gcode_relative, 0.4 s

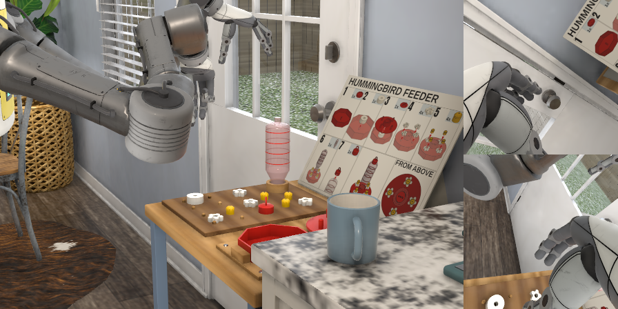R 520 -33 210, 0 0 -100, 40 92 0, 61, tips 12 12 134, 26 89 135, 6 89 135, -11 43 71. L 698 213 312, 18 26 -95, -98 3 -18, 104, tips 9 10 133, 25 -112 135, 6 -113 135, -11 -113 131. Base. Camera 273 -1521 508, 21 95 -25, 98 -22 -1

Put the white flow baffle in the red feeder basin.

T1 G91 G1 X-0.4 Y-0.4 Z-92.2 A0.0 B0.0 C0.0 S60.7
